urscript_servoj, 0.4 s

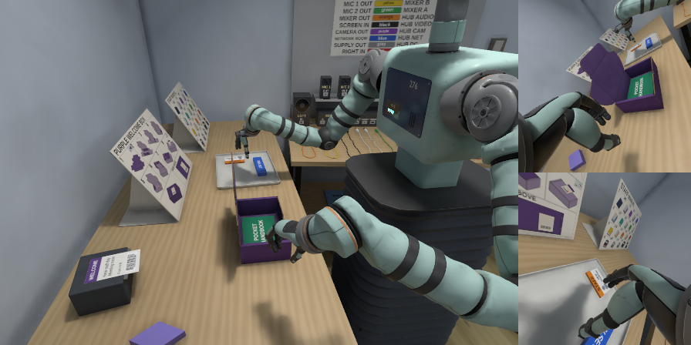R joints 21 18 3 100 24 -125 106, 479 -397 104, 4 -4 -100, 38 -92 5, 76, tips 13 -5 104, 18 84 105, 4 84 105. L joints 10 43 -4 117 93 -82 3, 417 232 156, 6 -19 -98, -66 73 -18, 27, tips 12 -19 105, 17 -59 105, 4 -59 105. Torso joints 298. Base. Camera 509 669 590, -8 -87 -48, -99 10 -2
servoj([0.3680, 0.3212, 0.0539, 1.7505, 0.4258, -2.1750, 1.8470]) # right
rq_move(15) # right
set_thumb([0.013, -0.005, 0.104]) # right
set_index([0.018, 0.084, 0.105]) # right
set_middle([0.004, 0.084, 0.105]) # right
servoj([0.1815, 0.7585, -0.0655, 2.0472, 1.6219, -1.4368, 0.0609]) # left
rq_move(170) # left
set_thumb([0.012, -0.019, 0.105]) # left
set_index([0.017, -0.059, 0.105]) # left
set_middle([0.004, -0.059, 0.105]) # left
set_torso([0.298])
set_base([0.000, 0.000, 0.0000])

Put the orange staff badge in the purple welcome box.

servoj([0.5507, 0.4565, 0.1626, 1.2974, 0.3905, -2.0351, 1.9274]) # right
rq_move(16) # right
set_index([0.018, 0.083, 0.105]) # right
servoj([0.1802, 0.7587, -0.0649, 2.0484, 1.6221, -1.4368, 0.0608]) # left
rq_move(169) # left
set_index([0.018, -0.059, 0.105]) # left
set_middle([0.004, -0.059, 0.106]) # left
